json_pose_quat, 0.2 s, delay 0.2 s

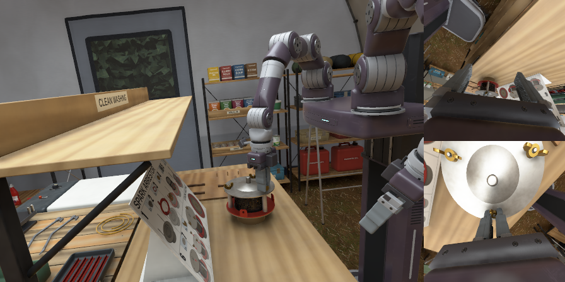R 385 137 920, 0 0 -100, -74 -68 0, 13. L 212 437 968, 24 -43 -87, 86 50 -1, 94. Base. Camera 554 886 1271, -2 -97 -23, -99 5 -10
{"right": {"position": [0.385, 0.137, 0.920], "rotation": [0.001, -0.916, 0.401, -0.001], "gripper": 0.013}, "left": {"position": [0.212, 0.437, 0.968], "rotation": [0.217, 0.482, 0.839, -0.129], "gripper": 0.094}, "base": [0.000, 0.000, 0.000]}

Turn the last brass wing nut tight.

{"right": {"position": [0.386, 0.137, 0.919], "rotation": [0.000, -0.623, 0.782, -0.002], "gripper": 0.000}}
